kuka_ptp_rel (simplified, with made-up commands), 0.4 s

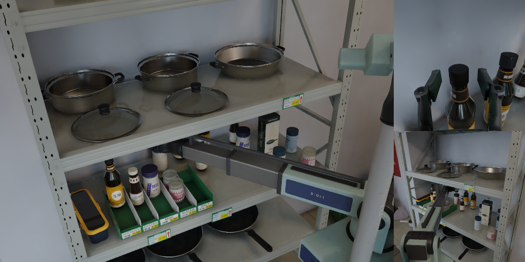R joints -33 90 180 179 -89 -69 89, 917 317 239, 81 -59 -1, -59 -81 0, 60. Torso joints 628. Base. Camera -533 889 1075, 78 -36 -51, -44 -89 -5

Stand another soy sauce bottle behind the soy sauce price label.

PTP_REL {A1 0.50, A2 -0.03, A3 1.8, A4 1.9, A5 -0.01, A6 0.43, A7 0.03}
GRIP(43.4)
